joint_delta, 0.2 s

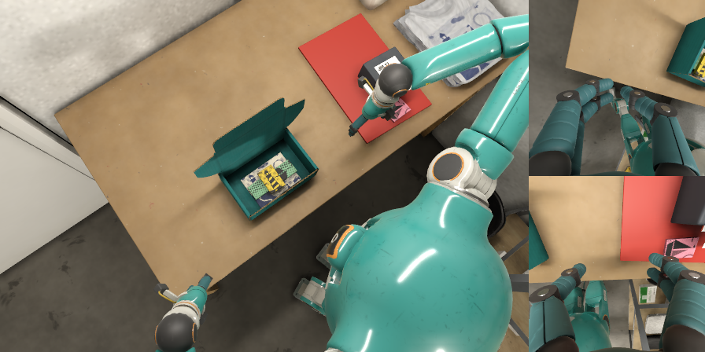R joints 54 117 -49 144 -83 65 -22, 272 -352 115, 0 0 -100, -33 -95 0, 88, tips 0 -53 146, 12 52 146, -12 52 146. L joints 96 103 -83 134 -81 58 -41, 382 270 150, 18 -25 -95, -6 -97 24, 10, tips 0 14 145, 12 -13 147, -12 -12 147. Torso joints 449. Base. Camera 271 154 1112, 14 -21 -97, -82 -57 0

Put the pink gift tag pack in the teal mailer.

R473646405478551375314501t500500500i500500500m500500500 L500499500500499501501501t500500500i500500500m500500500 B500500500
